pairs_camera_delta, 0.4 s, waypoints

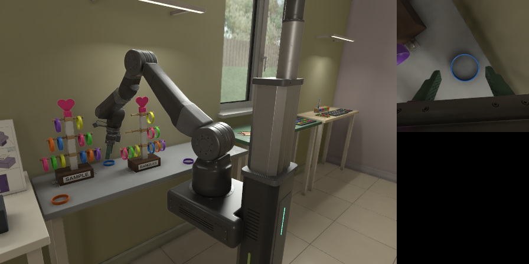R -473 116 1261, -24 95 21, -21 -26 94, 76. Base. Camera 522, 3 -96 -27

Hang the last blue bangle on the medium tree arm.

position x=-6 y=+41 z=+14 rotation rx=+0.3 ry=+0.6 rz=-0.1 | base forward=+0 left=+0 turn_left=+0.0
